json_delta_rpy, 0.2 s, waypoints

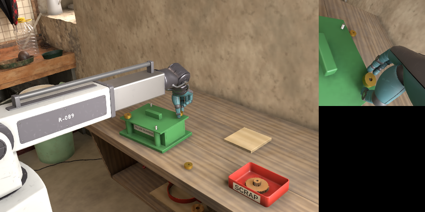R 805 -28 103, 0 1 -100, 88 48 1, 38, tips 15 22 122, 23 73 123, 6 76 123, -9 31 78, -18 33 70. Base. Camera -258 -791 743, 70 57 -42, 60 -79 -7

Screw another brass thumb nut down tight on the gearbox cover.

{"arm": {"position": {"x": 0.5, "y": 0.3, "z": 0.9}, "rotation": {"roll": -0.1, "pitch": -0.1, "yaw": 0.0}, "grip": 0.39, "thumb": {"thumb_x": 0.1, "thumb_y": -0.8, "thumb_z": 0.1}, "index": {"index_x": 0.0, "index_y": -0.1, "index_z": 0.0}, "middle": {"middle_x": 0.1, "middle_y": -3.4, "middle_z": -1.0}, "ring": {"ring_x": 0.2, "ring_y": -0.2, "ring_z": -0.8}, "little": {"little_x": 0.1, "little_y": 0.2, "little_z": 0.6}}, "base": {"forward": -0.1, "left": 0.0, "turn_left": 0.0}}
